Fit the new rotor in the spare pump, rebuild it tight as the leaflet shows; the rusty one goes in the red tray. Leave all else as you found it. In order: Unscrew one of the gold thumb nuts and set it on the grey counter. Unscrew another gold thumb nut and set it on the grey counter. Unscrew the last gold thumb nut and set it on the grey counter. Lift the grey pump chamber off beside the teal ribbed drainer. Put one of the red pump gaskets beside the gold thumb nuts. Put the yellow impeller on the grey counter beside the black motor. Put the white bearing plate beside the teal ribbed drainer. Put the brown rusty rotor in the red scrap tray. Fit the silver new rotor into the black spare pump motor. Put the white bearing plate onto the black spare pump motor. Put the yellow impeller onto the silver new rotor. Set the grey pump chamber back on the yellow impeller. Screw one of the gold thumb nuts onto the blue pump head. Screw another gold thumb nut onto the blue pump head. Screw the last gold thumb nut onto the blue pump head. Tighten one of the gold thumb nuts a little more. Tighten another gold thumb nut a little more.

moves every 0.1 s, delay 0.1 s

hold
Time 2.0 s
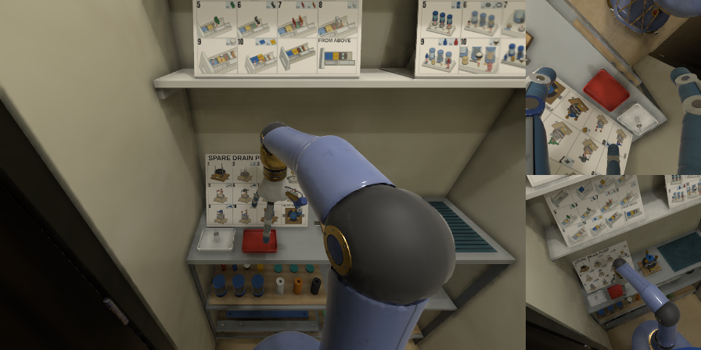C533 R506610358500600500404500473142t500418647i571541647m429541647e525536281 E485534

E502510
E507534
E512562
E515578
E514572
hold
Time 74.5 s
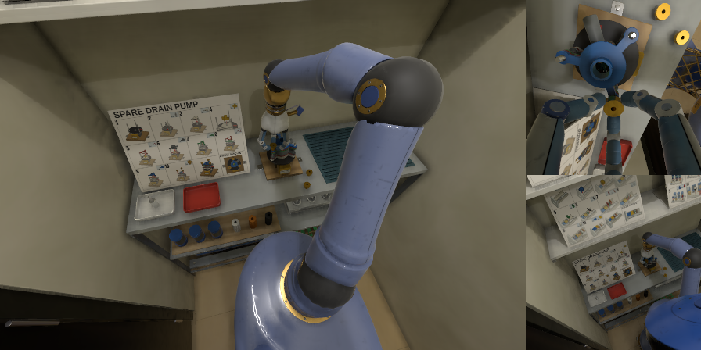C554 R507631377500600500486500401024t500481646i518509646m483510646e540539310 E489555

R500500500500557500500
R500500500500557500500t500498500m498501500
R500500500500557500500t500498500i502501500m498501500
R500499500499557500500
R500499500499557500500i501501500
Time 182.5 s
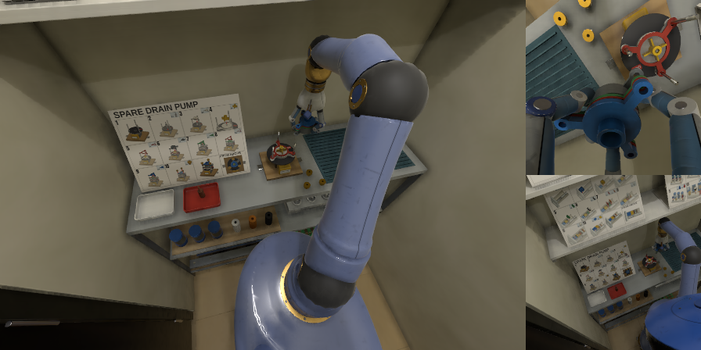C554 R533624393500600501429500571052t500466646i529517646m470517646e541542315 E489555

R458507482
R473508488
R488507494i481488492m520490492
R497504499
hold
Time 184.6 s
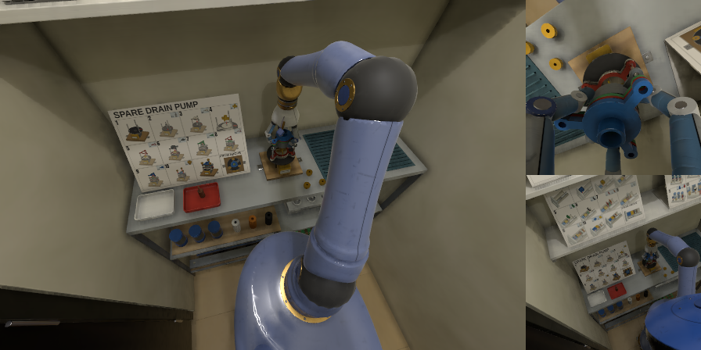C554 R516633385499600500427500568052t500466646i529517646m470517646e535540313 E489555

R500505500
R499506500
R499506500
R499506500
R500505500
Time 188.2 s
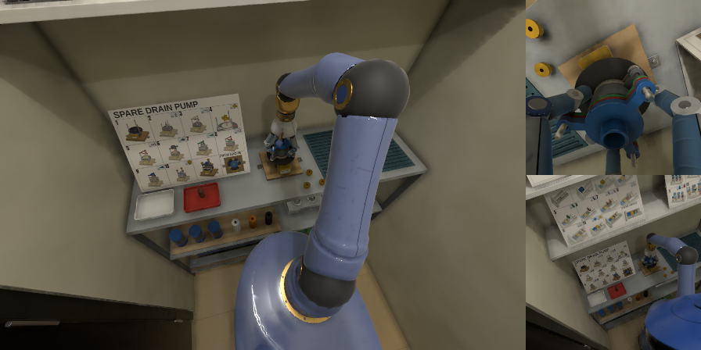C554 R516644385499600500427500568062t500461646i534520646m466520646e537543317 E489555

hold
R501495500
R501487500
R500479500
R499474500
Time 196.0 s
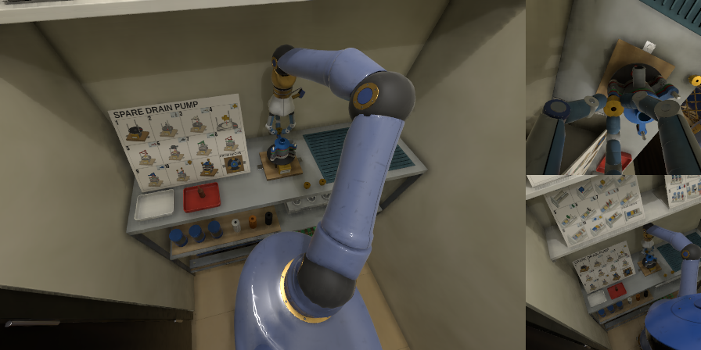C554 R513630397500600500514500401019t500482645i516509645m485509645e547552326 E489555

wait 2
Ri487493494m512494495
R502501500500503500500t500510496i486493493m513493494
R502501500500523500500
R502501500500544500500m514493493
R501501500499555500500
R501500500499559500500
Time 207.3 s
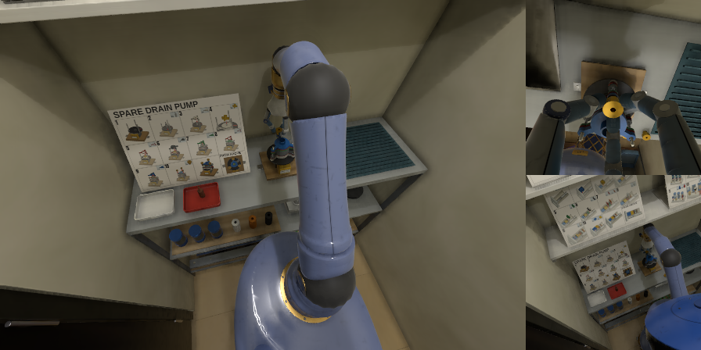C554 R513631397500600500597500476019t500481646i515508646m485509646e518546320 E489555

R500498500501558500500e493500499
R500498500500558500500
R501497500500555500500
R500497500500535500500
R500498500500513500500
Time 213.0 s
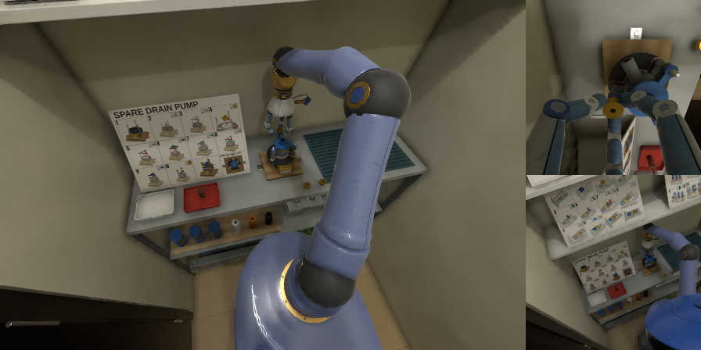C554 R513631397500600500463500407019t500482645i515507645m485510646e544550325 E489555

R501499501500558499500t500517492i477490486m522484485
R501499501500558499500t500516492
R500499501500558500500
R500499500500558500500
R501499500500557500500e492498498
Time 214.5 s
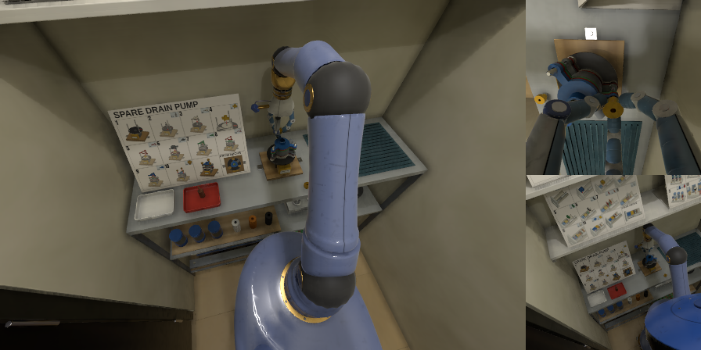C554 R513632397500600500535500594018t500482646i515507645m486510646e526546321 E489555

R501498500501557499500
R501498500501558499500
R501498500501558500500
R501498500500557500500t501517491i476494486
R501498499500557500500
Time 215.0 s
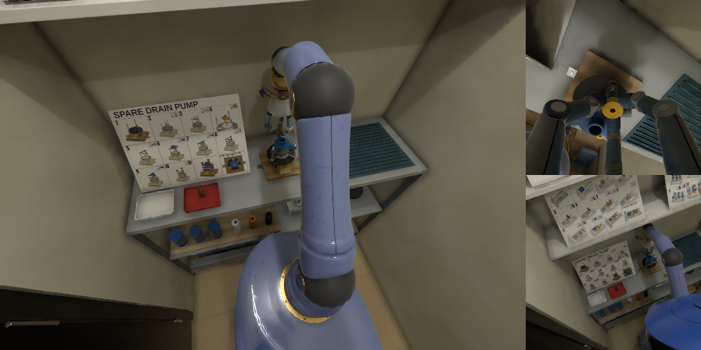C554 R513632397500600500599500516018t500482646i514507645m485509646e520546320 E489555

R500498499501558500500e493500498
R500498499501558500500
R500498499500558500500
R500497500500557500500
R500497500501553500500
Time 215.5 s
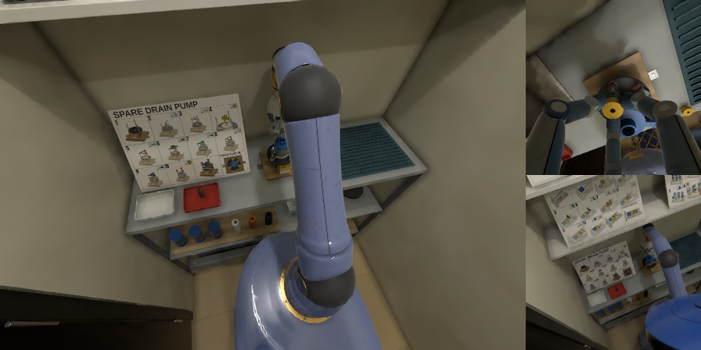C554 R513632397500600500564500423018t500482646i514508645m485509646e515546320 E489555

R500497500501535499500t501516492i478493487m523484483
hold
R500498500500502500500
hold
R500497500500500500500
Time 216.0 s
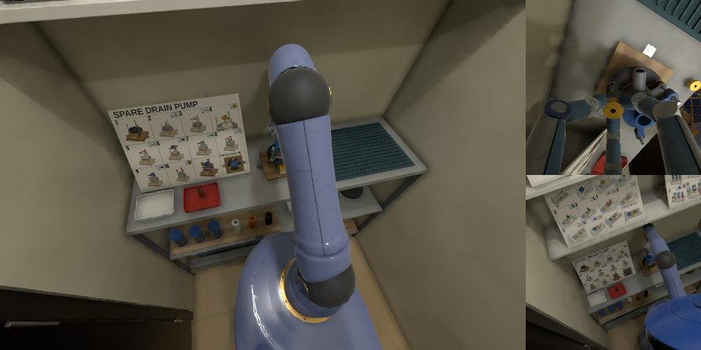C554 R513632397500600500518500402018t500483645i514509645m484509646e512547319 E489555

Rt501510495i485495492m516489490
Rt500503499i495498498m506496498
Rt500499500i501500500m499500500
Rt500499500i501501500m499500500
Rt500498499i501501499m499500499
Rt500498499i501501499m499500499
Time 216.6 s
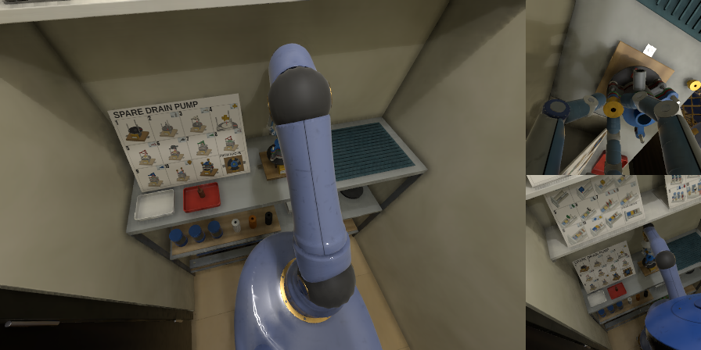C554 R513631397500600500518500402023t500481646i516510646m482510647e512547319 E489555

Rt500495500i504503500m496502500
Rt500495501i505503501m495503500
Rt500496501i505502501m496502500
Rm498501500
hold
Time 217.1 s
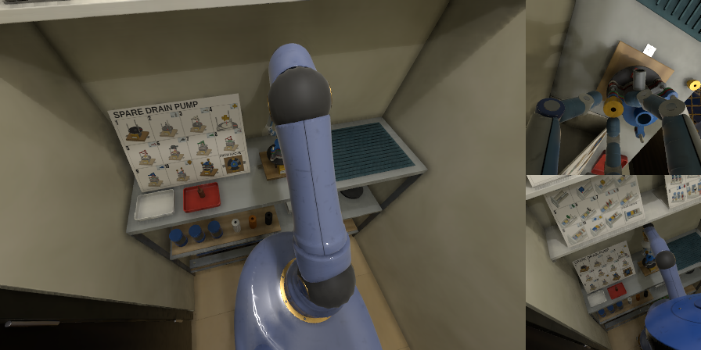C554 R513631397500600500518500402034t500475646i521512646m478513647e512547319 E489555

Rt500499500
R500498500
R500488500
R501478498500497500500
R508478488500480500500
R516484476500461500500
R522491466499449500500
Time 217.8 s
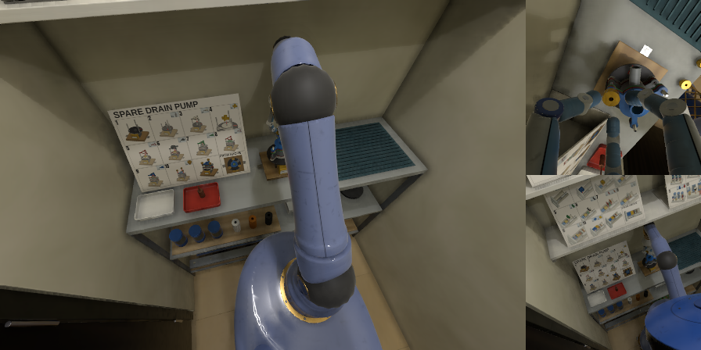C554 R514624395500600500529500404035t500474646i522513646m477513647e514544316 E489555

R525495461499444500500
R527498459499443500500
R528500459499444500500
R526504460499443499500
R523509465499444499500
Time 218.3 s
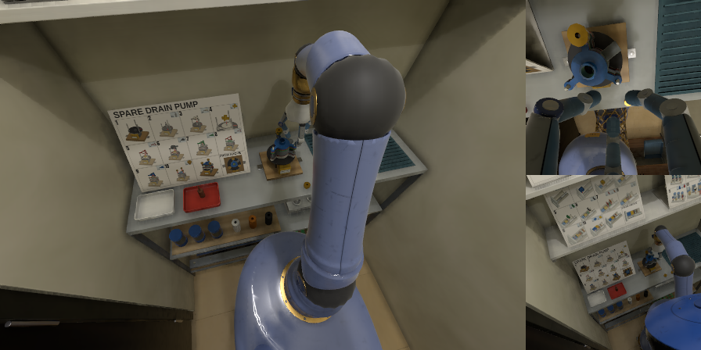C554 R527622376500600501596501470035t500474646i522513646m477513647e525534299 E489555

R520515470499443500500
R517520475499443500500
R513526480499444499500
R511531483499443499500
R509535487499444500500
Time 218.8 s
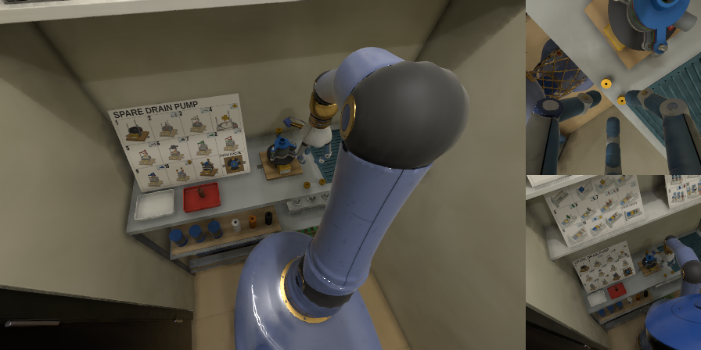C554 R537631361500600501575500566035t500474646i522513646m477513647e530531290 E489555

R506539491499443500500
R504543494500444500500
R502542496500450500500
R501533498500468500500
R500520499
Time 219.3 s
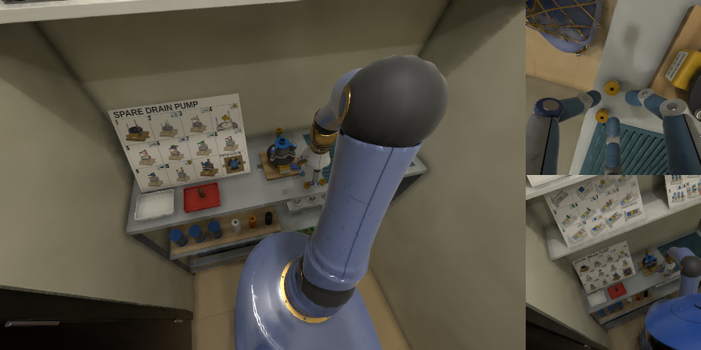C554 R540652357500600500487500599035t500474646i522513646m477513647e531534299 E489555

R500508500
R500502500
hold
hold
R500509499
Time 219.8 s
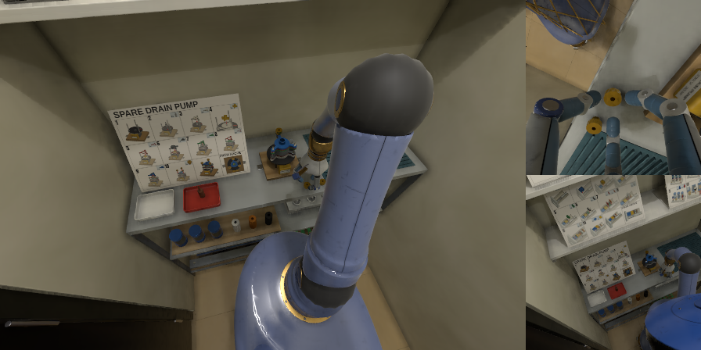C554 R540657356500600500477500597035t500474646i522513646m477513647e532535303 E489555

R500517499
R500514499
hold
hold
R500500500
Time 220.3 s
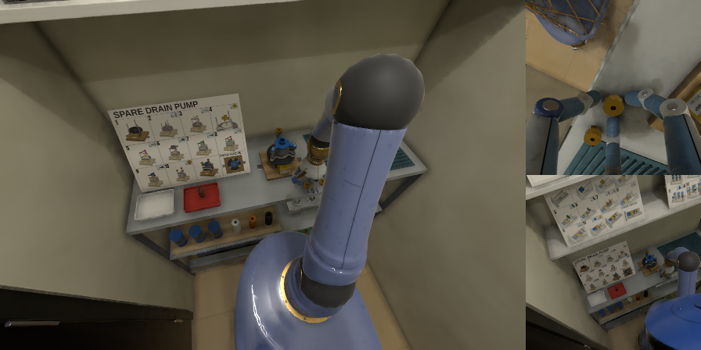C554 R540662356500600500477500597035t500474646i522513646m477513647e532537306 E489555

Rt500502500i498499500m503499500
Rt500507500i493496500m507496500
Rt500502500i499499499m502499499
Rt500504499i494496498m506496498
Rt500502500i497499500m503498500
Rt500504501
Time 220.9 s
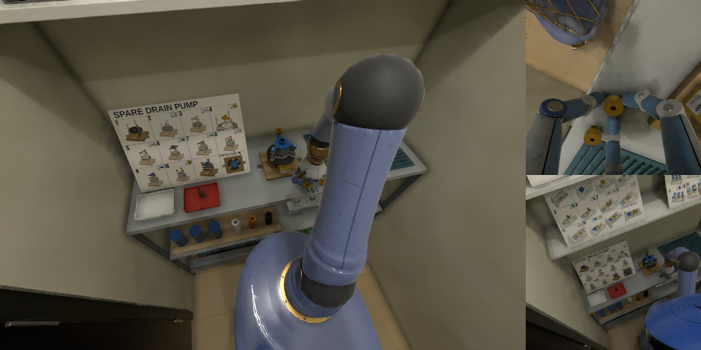C554 R540662356500600500477500597026t500478646i518510646m482510646e532537306 E489555

Rt500501501i502501501m500500501
Rt500501499i497498498m503498498
Rt500505497i492495496m508496496
Rt500506496i491495495m509495495
R500499500t500506497i493496497m508496496
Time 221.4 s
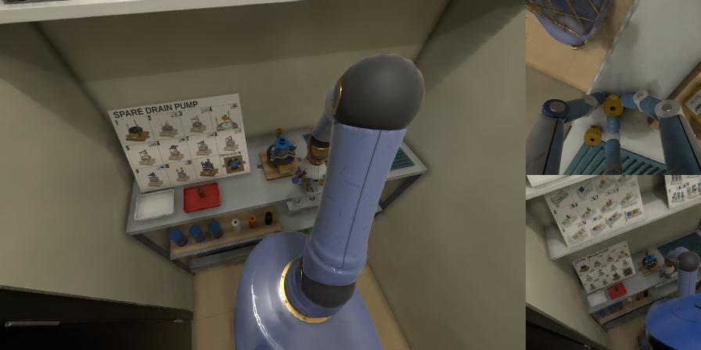C554 R540662356500600500477500597022t500480646i516509646m484509646e532537306 E489555

R500496500
R500490500500496500500
R500476500500480500500i493497497
R499463501500462500500t500505498m507495496
R498455501500451500500
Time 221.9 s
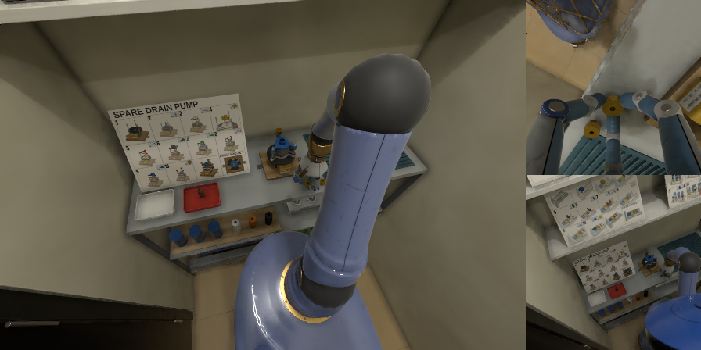C554 R540657356500600500466500594021t500481645i516509646m485509646e532535302 E489555

R497453502500446500500t500507497i491496496m509494495
R495455504500445500500t500508497i490495495m511494494
R492458506499444500500i489495495m511493494
R489462508499444500500
R486466509500444500500
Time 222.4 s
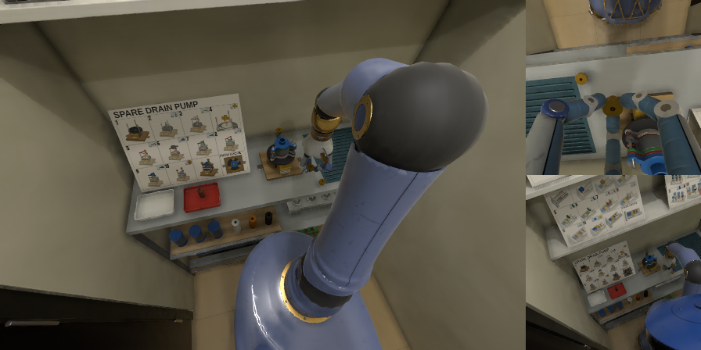C554 R538634358500600501404500528020t500481645i516509645m485508645e532531288 E489555

R481471512500444500500
R477476515500444500500
R470484520500444500500
R465492523500444500500
R461498524500444500500
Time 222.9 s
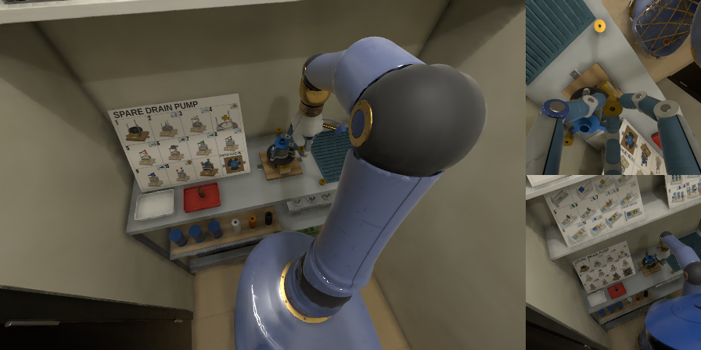C554 R527620364500600500425500433020t500481646i515509645m485508645e531531289 E489555

R462501524500447500500
R471503519501459500500
R482505512501471501500
R487505508500477501500
R488506507500479500500t500509496i491495496
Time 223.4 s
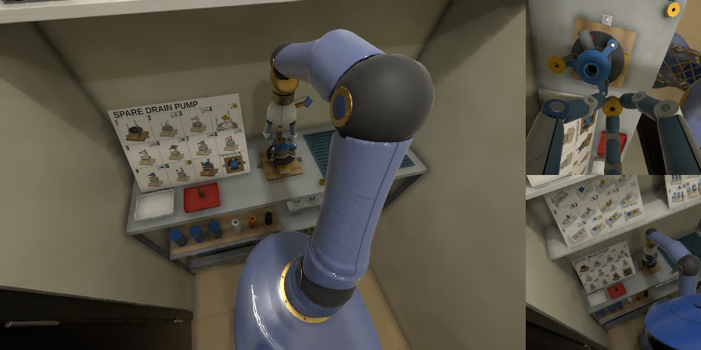C554 R511621375500600500498500400020t500481646i515509645m485508645e530534300 E489555

R490508506500483500500e510505512
R495511503501490501500e513504510
R500512502t500507497i492496497m510494495
R499508500i493497497m509495495
Rt500505498i494498498m507496497
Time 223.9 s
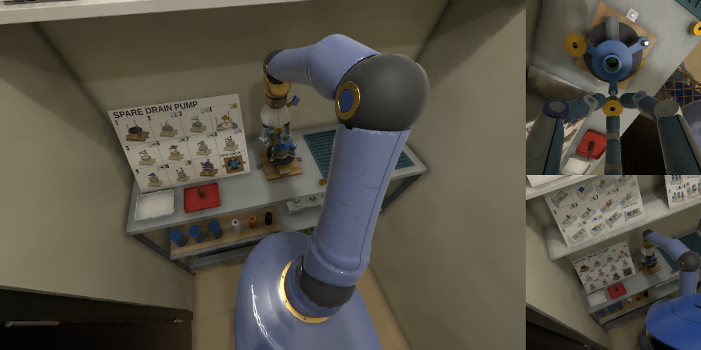C554 R507626377500600500523500403020t500481645i516509646m485508645e533536306 E489555

Ri494497497m507495496
R501500500
hold
hold
R501500500
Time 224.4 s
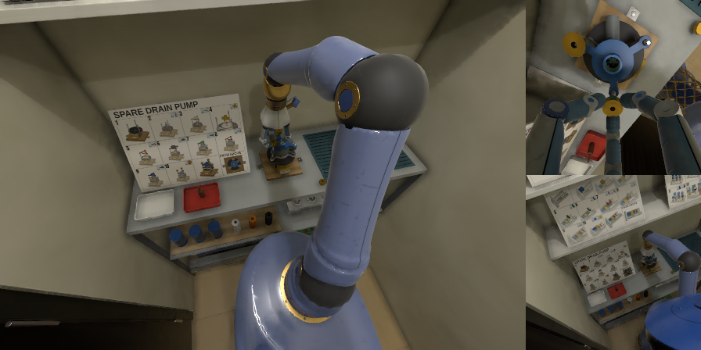C554 R507627377500600500522500403020t500481646i516509646m485508645e533536306 E489555

R502500500
R502502500
R501504500
R500506500
R500506500
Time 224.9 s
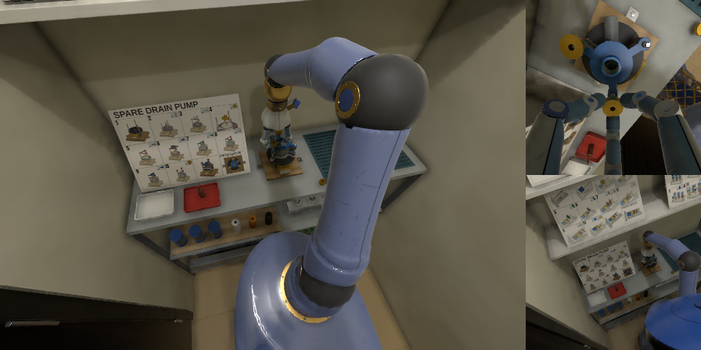C554 R508628377500600500522500402020t500481646i516509646m485508645e533537306 E489555

R500505500
R500505500
R500506500
R500505500
R501503500m509494496
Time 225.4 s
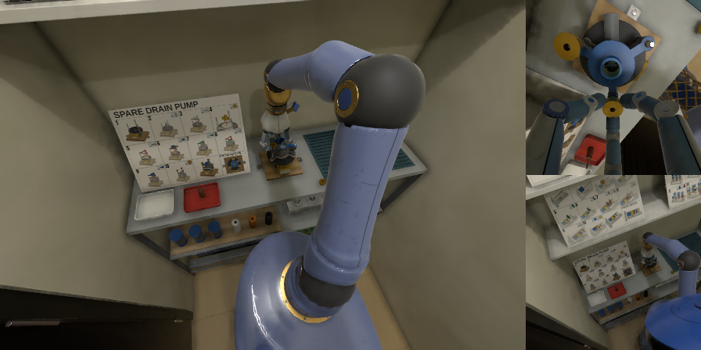C554 R507631377500600500522501403020t500481645i515509645m484509645e533537307 E489555

R501504500t500507497i493497497m510494495
R500500500t500508496i492496496m512493493
hold
Rm512493494
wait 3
Rt500509496i490495496m513492493
R500500500500504500500t499508497i492496497m512492494
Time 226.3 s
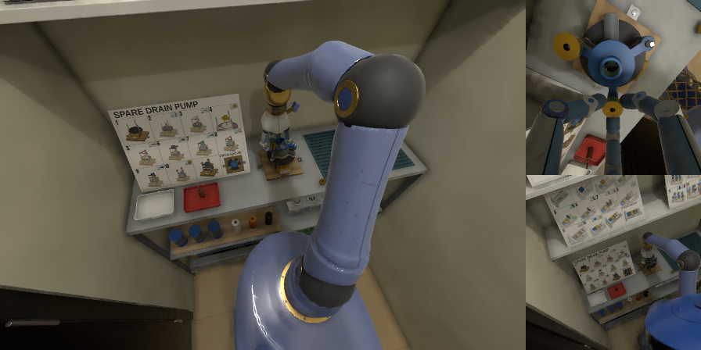C554 R507631377500600500522500402020t500482645i515509645m484509645e533537307 E489555

R500500500500523500500t499507497i493497498m511493495
R500501500500544500500t499508496i491496496m512492493
R501501500500555500500t499507497i492497497m510493495
R501501500499557500500t499508496i491496496m512492493
R501500501499558500500t499510495i489495495m513491492
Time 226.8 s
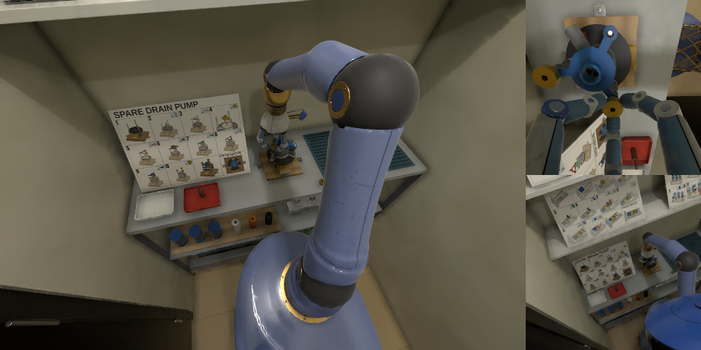C554 R507631377500600501461500408020t500482645i515509645m485509645e531537306 E489555

R501500501500558500500m514491492
R501500500500558500500i488494495
R501500500500558500500m514490492
R501500500500558500500
R501500500500558499500
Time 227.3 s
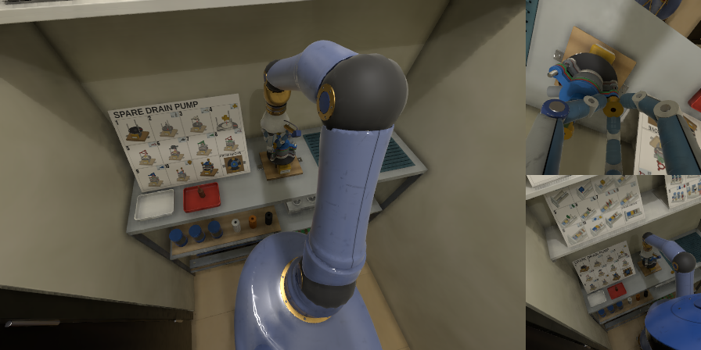C554 R507631377500600500401500488019t500482645i515509646m485509645e527536306 E489555

R501500500500558500500
R501500500500557500500
R501500500500557500500
R501500500500558500500
R501500500500558500500
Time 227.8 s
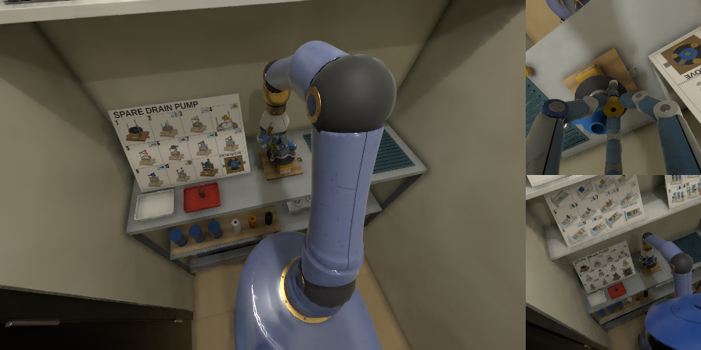C554 R507631377500600500439500579019t500482645i516509646m485509645e524536305 E489555

R501500500500558500500t499509496i487495494
R501500500500557500500
R501500500500558500500
R501500500500558500500
R501500500500557500500
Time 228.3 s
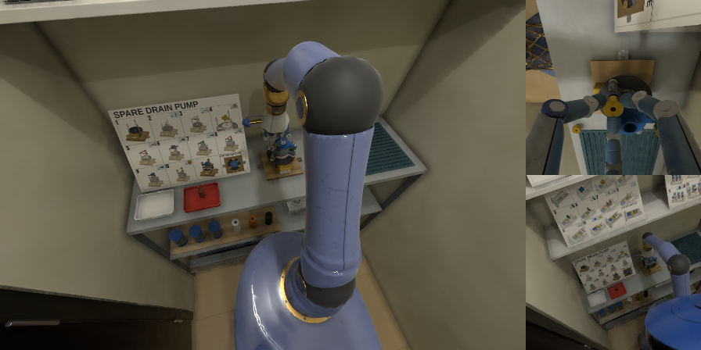C554 R507631377499600500538500592019t500482645i516509646m485509645e521536304 E489555

R501500499500558500500
R501500499500558500500
R501500500500558500500
R501500500500558500500
R501500500500558499500
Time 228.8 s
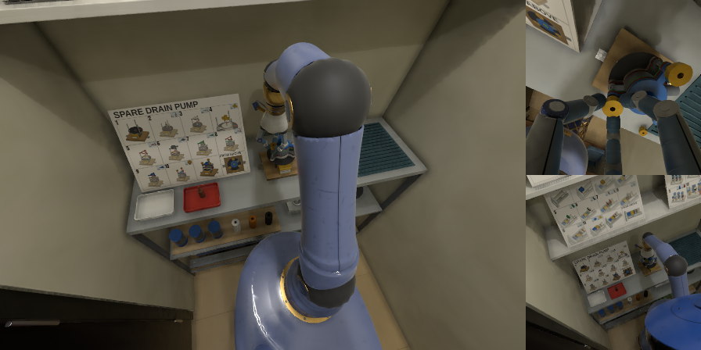C554 R507631377499600500599501514019t500481645i516508646m485508645e517537304 E489555

R500499500500558499500
R500499500501558500500i488497494m513490492
R500500500501558500500
R500499500501557500500
R500499500500553500500
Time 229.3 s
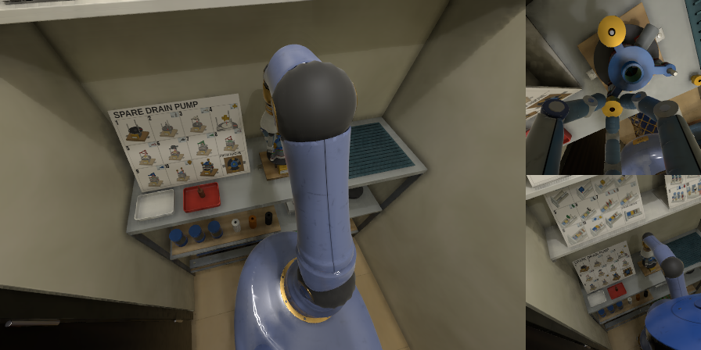C554 R507631377500600500562500422020t500481645i515509645m484508645e513537303 E489555

R500499500500535500500
R500499500500514500500
hold
Rt499510495i489495495m515491491
Rt499508497i492496497m512493494
R501500501t500503499i497499499m504497498
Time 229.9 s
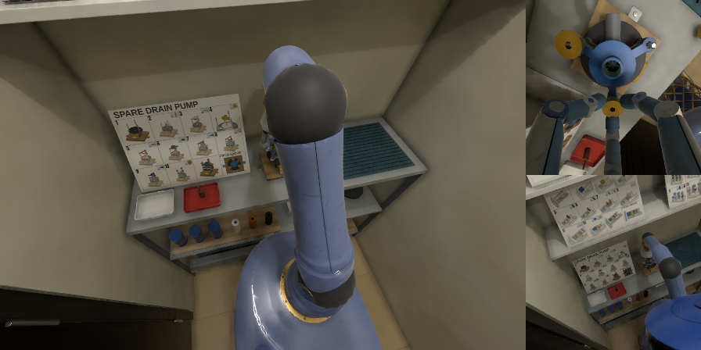C554 R507631377500600500525500403020t500481645i515509645m484508645e511538302 E489555

R501500501500496500500t500499500i500501500m499500500
R501500501500477500500t500498500i501501500m499500500
R500501500500456500500t500498500i502501500m499500500
R500501500500444500500t500498500
R500500500500442500500m500501500
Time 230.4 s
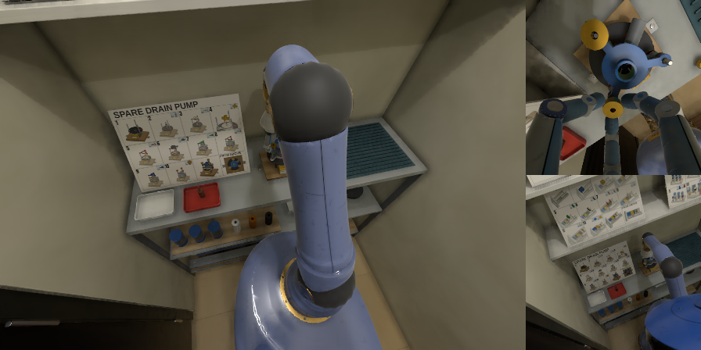C554 R507631377500600500563500422024t500479645i516511646m481508646e512537303 E489555

R500500500499442500500t500500499m501501499
R500500500499443499500t500501500
R500500500500443500500t500500501i502501500m499501500
R501500500500442500500t500499501
R501500500500442500500m499501500
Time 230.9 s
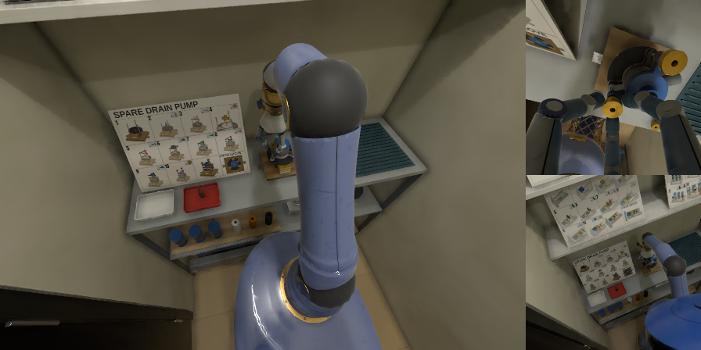C554 R507631377500600500599500515026t500479646i518511646m481509645e516537304 E489555

R500500500499443500500t500499500i502500500m499501500
R500500500499443500500i501500500
R500500500500442500500t500499500i502500500m499502501
R500500500500442500500t500498501m499502501
R500500500499442500500
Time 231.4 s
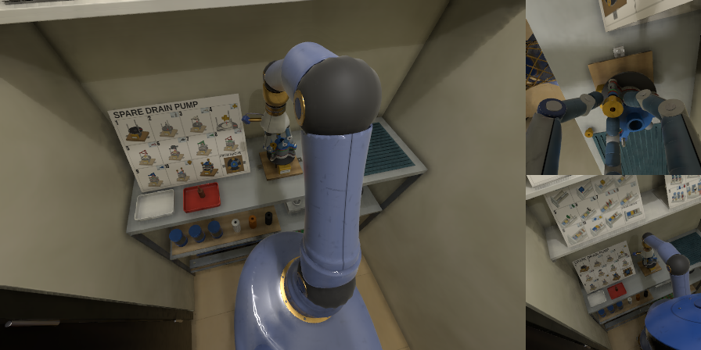C554 R507631377500600501537499593030t500477646i520512646m480511646e520536304 E489555

R500500500499443500500i501501501
R500500500500442500500m499500500
R500499500500441500500
R500499500499443500500
R500500500499442500500
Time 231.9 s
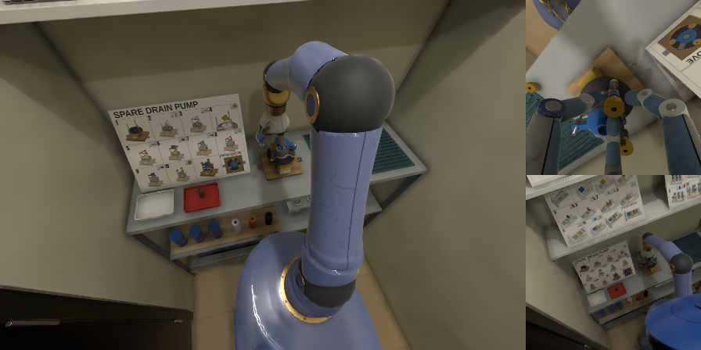C554 R507631377500600500439500579033t500476647i521513647m479512646e524536305 E489555

R500500500500442500500
R500500500500443500500
R500500500500442500500
R500500500500442500500
R501500500500442500500
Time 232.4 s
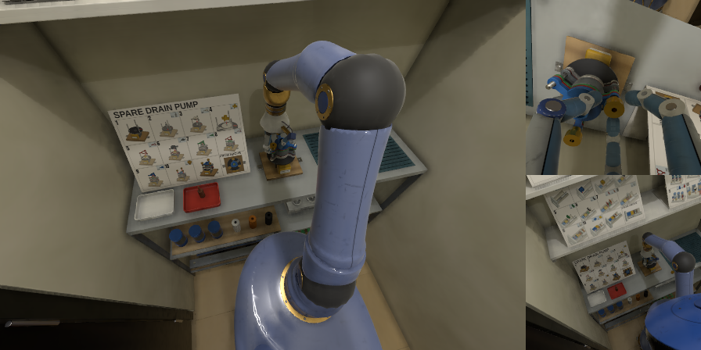C554 R507631377500600500401500487033t500476647i521513647m479512646e527537306 E489555

R500500500500442500500
R500500500500442500500
R500499499500442500500
R500499499500443500500
R500500500500443500500
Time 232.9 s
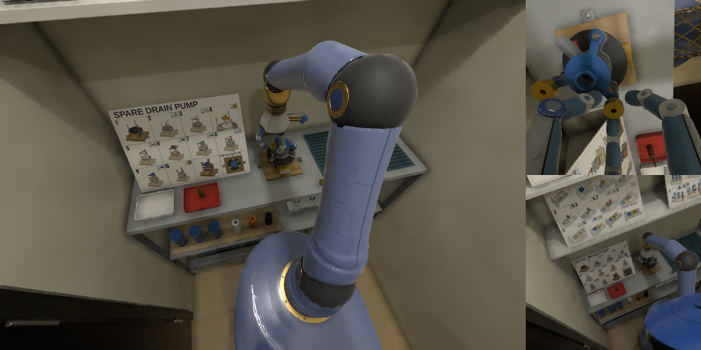C554 R507631377500600500461500408033t500476647i521513647m479512646e531537307 E489555

R500500500500446500500
R500500500500465501500
R500500500500486501500
hold
hold
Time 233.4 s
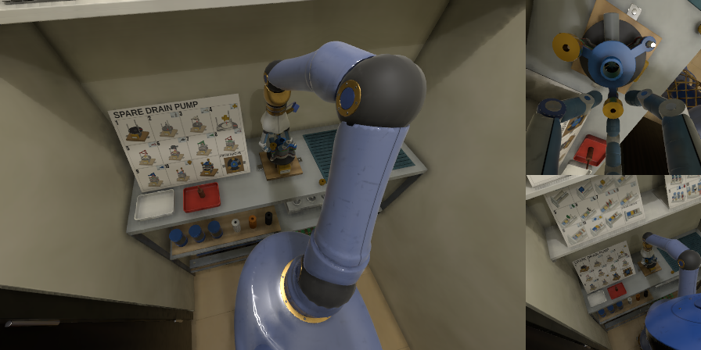C554 R507631377500600500522500403033t500476647i521513647m479512646e534538308 E489555

Rt500504500i497498500m502499501
Rt500506500i495497500m504498501
Rm504498500
Rt500506500i495497500m506497500
Rt500502499i498498499m503498499
Rt500506497i492495496m509495496
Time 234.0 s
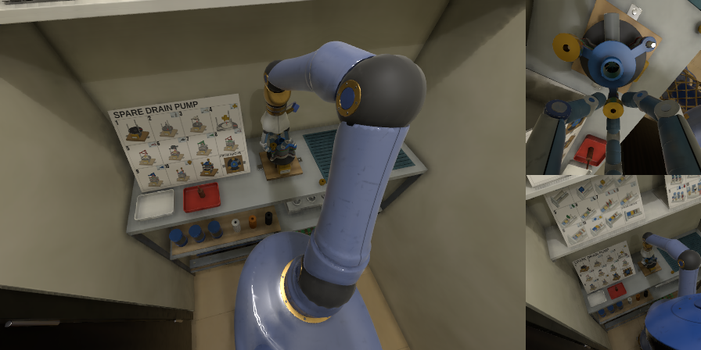C554 R507631377500600500522500402022t500482647i517510647m483510647e534538308 E489555

Rt500511494i486492492m514492492
Rt500513493i484491490m517490490
R500499500500504500500i485492492
R500499500500523500500
R500499500500544499500t500512495
R500499499500555499500i485493492
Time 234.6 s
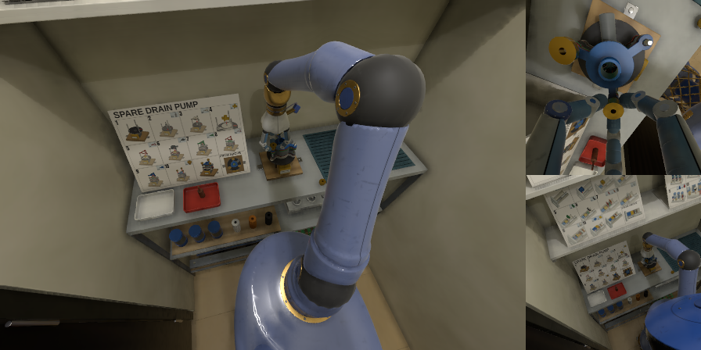C554 R507632377500600500509500400019t500483646i515508646m484510646e533537308 E489555

R500499500500558500500
R500499500500559500500
R500499500500558500500
R500499500500557500500
R500499500500558500500i484494492m515489491
